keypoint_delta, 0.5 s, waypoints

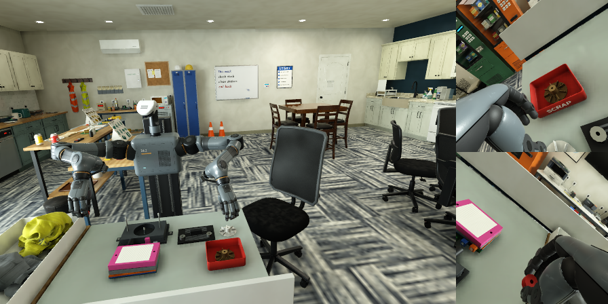R -617 505 897, 0 100 0, 15 0 -99, 16, tips 17 31 123, 25 62 124, 6 64 124, -14 59 121. L -29 580 964, 1 100 -2, -41 2 91, 37, tips 17 -20 124, 26 -74 125, 6 -74 125, -15 -74 121. Base. Camera 1491, -1 28 96, 100 4 0

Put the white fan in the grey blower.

R500500500502501485497501514t502513496i499491497m500496499r500500500 L502524521498500507501501498t500500500i500500500r500500500 B500500500
